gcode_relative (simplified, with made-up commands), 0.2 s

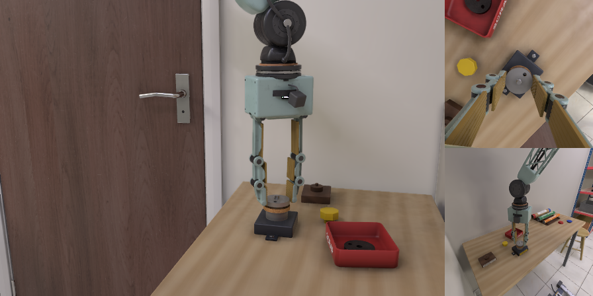R 793 369 83, 0 0 -100, -86 -51 0, 52. Camera 938 -532 391, -27 93 -23, 96 28 -1

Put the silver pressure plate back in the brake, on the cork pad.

G91 G1 X0.0 Y0.1 Z-3.7 A0.0 B0.0 C0.5 S64.3
